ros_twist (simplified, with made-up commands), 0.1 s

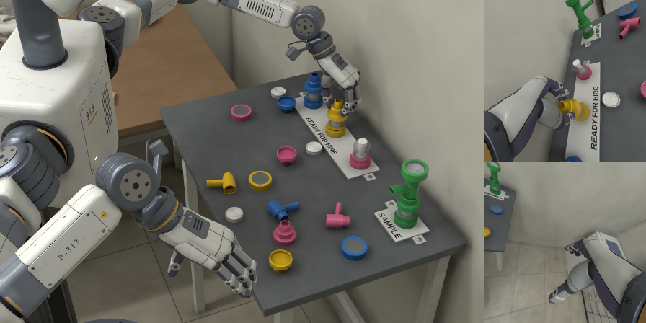R 400 -330 319, 0 0 -100, 100 0 0, 96, tips 15 -12 123, 21 106 124, 4 106 125, -13 107 122, -28 104 102. L 577 434 86, 0 0 -100, -89 45 0, 26, tips 17 -26 124, 25 -66 125, 6 -68 125, -10 -43 56, -22 -42 51. Base. Camera 561 -1046 1186, -11 74 -66, 99 14 -1

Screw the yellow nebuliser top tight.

right_twist: {linear: {x: 0.000, y: 0.000, z: 0.000}, angular: {x: 0.00, y: 0.00, z: 0.00}}
right_gripper: {position: 0.096}
right_thumb: {thumb_x: 0.000, thumb_y: 0.000, thumb_z: 0.000}
right_index: {index_x: 0.000, index_y: 0.000, index_z: 0.000}
right_middle: {middle_x: 0.000, middle_y: 0.000, middle_z: 0.000}
right_ring: {ring_x: 0.000, ring_y: 0.000, ring_z: 0.000}
right_little: {little_x: 0.000, little_y: 0.000, little_z: 0.000}
left_twist: {linear: {x: -0.001, y: -0.002, z: -0.004}, angular: {x: 0.00, y: 0.01, z: -0.53}}
left_gripper: {position: 0.011}
left_thumb: {thumb_x: 0.000, thumb_y: 0.000, thumb_z: 0.000}
left_index: {index_x: 0.000, index_y: 0.000, index_z: 0.000}
left_middle: {middle_x: 0.000, middle_y: 0.000, middle_z: 0.000}
left_ring: {ring_x: 0.000, ring_y: 0.000, ring_z: 0.000}
left_little: {little_x: 0.000, little_y: 0.000, little_z: 0.000}
cmd_vel: {linear: {x: 0.000, y: 0.000}, angular: {z: 0.00}}
